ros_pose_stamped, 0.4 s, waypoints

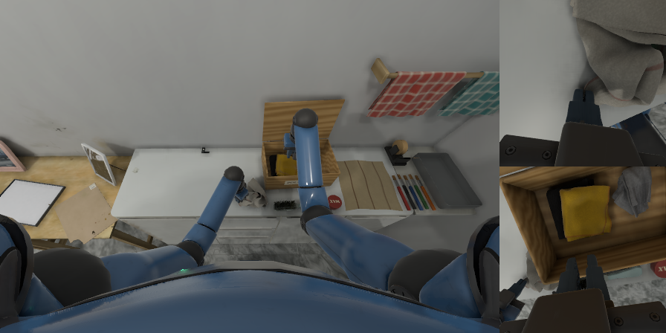R 580 -179 215, 11 0 -99, 1 -100 0, 14. L 453 53 20, -2 -4 -100, -66 -75 4, 2. Base. Head 0 58. Camera 100 0 882, 53 0 -85, 0 -100 0
right_pose: {position: {x: 0.5800, y: -0.1786, z: 0.2149}, orientation: {x: -0.999, y: -0.003, z: -0.053, w: 0.001}}
right_gripper: {position: 0.0137}
left_pose: {position: {x: 0.4533, y: 0.0528, z: 0.0205}, orientation: {x: 0.937, y: -0.350, z: -0.004, w: 0.020}}
left_gripper: {position: 0.0018}
base: {forward: 0.0000, left: 0.0000, turn_left: 0.000}
head: {pan: 0.002, tilt: 1.011}

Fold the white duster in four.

right_pose: {position: {x: 0.5600, y: -0.1637, z: 0.2149}, orientation: {x: -0.995, y: -0.060, z: -0.077, w: -0.004}}
left_pose: {position: {x: 0.4632, y: 0.0628, z: 0.0705}, orientation: {x: 0.948, y: -0.315, z: 0.041, w: -0.004}}
left_gripper: {position: 0.0033}
